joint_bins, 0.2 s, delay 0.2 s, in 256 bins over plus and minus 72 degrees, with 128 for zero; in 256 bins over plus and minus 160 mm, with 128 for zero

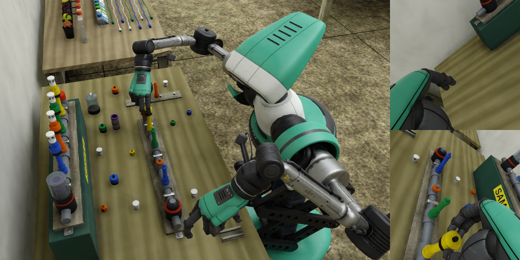R joints 118 73 -81 108 121 -74 -34, 498 -220 147, 1 4 -100, 34 94 4, 21, tips 15 28 124, 23 66 125, 5 63 125, -10 43 56, -22 42 51. L joints 52 97 8 111 99 -92 22, 444 399 272, 0 0 -100, -100 0 0, 96, tips 15 12 123, 24 -105 124, 6 -106 125, -10 -40 66, -21 -39 59. Torso joints 115. Base. Camera 612 865 1001, -19 -72 -67, -96 27 -1

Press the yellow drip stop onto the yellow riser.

127 128 128 128 128 128 127 19 127 113 134 129 136 131 128 135 131 128 128 128 128 128 128 128 128 128 128 128 128 128 255 128 128 128 128 128 128 128 128 128 128 128 128 128 128 128 128 128 128 128
